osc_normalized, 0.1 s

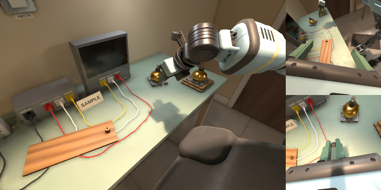R 452 -434 945, 58 -14 -80, -23 -97 0, 14. L 453 90 1083, -17 -85 -51, -81 41 -42, 110. Base. Camera 202 -61 1227, 54 -55 -64, -72 -70 0

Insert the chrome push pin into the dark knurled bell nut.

[-0.032, -0.170, 0.000, -0.003, 0.006, -0.116, 1.00, 0.000, 0.000, 0.000, 0.000, 0.000, 0.000, -1.00, 0.000, 0.000, 0.000]
